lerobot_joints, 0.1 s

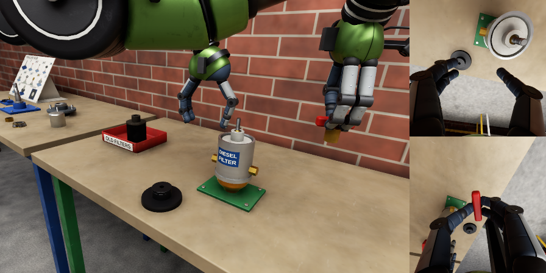R joints 33 28 84 39 -99 114, 587 -470 253, 0 0 -100, -72 -69 0, 8, tips 0 -14 144, 12 11 146, -12 11 146. L joints -43 30 73 15 -67 156, 522 -225 203, 0 2 -100, 42 -91 -2, 69, tips 0 44 145, 12 -43 147, -12 -43 147. Torso joints 813. Camera 193 -616 343, 60 72 -34, 78 -63 5
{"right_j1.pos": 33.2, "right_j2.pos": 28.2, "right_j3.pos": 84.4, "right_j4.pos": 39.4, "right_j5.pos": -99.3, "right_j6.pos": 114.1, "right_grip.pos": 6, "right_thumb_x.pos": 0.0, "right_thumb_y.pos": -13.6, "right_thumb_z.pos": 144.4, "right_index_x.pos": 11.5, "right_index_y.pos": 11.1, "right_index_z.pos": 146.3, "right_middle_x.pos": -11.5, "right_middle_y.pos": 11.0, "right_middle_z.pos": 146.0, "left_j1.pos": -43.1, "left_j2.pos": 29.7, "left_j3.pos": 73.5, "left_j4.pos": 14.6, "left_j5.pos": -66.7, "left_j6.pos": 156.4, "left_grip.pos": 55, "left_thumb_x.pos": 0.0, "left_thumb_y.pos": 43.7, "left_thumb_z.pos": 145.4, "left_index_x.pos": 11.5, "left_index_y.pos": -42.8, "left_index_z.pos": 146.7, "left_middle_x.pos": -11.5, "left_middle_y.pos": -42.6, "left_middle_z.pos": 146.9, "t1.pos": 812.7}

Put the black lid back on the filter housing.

{"right_j1.pos": 33.2, "right_j2.pos": 28.3, "right_j3.pos": 84.3, "right_j4.pos": 39.4, "right_j5.pos": -99.2, "right_j6.pos": 114.1, "right_grip.pos": 0, "right_thumb_x.pos": 0.0, "right_thumb_y.pos": 9.8, "right_thumb_z.pos": 133.1, "right_index_x.pos": 11.5, "right_index_y.pos": -13.3, "right_index_z.pos": 133.4, "right_middle_x.pos": -11.5, "right_middle_y.pos": -12.7, "right_middle_z.pos": 133.2, "left_j1.pos": -44.6, "left_j2.pos": 19.9, "left_j3.pos": 82.7, "left_j4.pos": 16.3, "left_j5.pos": -66.6, "left_j6.pos": 154.4, "left_grip.pos": 56, "left_thumb_x.pos": 0.0, "left_thumb_y.pos": 43.9, "left_thumb_z.pos": 145.4, "left_index_x.pos": 11.5, "left_index_y.pos": -43.3, "left_index_z.pos": 146.7, "left_middle_x.pos": -11.5, "left_middle_y.pos": -43.6, "left_middle_z.pos": 146.7, "t1.pos": 812.7}
